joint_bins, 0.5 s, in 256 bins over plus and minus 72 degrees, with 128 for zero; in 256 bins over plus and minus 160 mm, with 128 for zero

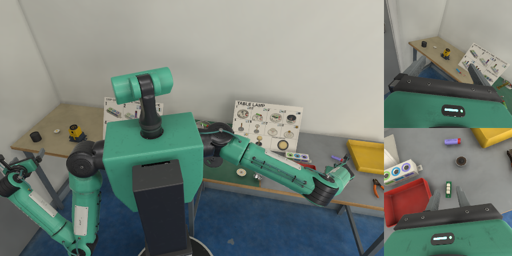R joints 108 131 -128 69 -63 27 -44, 105 -934 899, 53 -40 -75, -60 -80 1, 42. L joints -18 11 81 138 -97 78 -19, 291 560 1176, 98 5 -21, 9 -98 18, 110. Torso joints 752. Base. Camera -617 -19 1945, 77 -14 -62, -19 -98 -2

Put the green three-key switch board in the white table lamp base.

129 114 103 123 127 102 158 97 128 128 128 128 128 128 128 255 128 128 128 128
